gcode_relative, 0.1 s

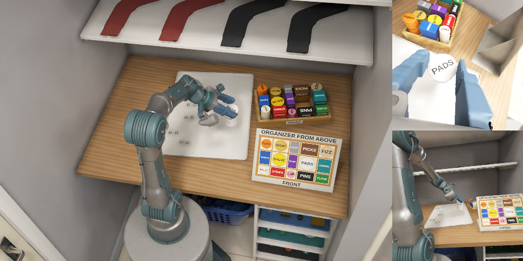R 458 -161 151, 23 -66 -72, -95 -33 0, 57. Base. Camera -626 -467 1526, 56 25 -79, 29 -95 -9

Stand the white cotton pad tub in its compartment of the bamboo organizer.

G91 G1 X13.7 Y-22.6 Z8.0 A-0.2 B-0.2 C0.7 S54.6
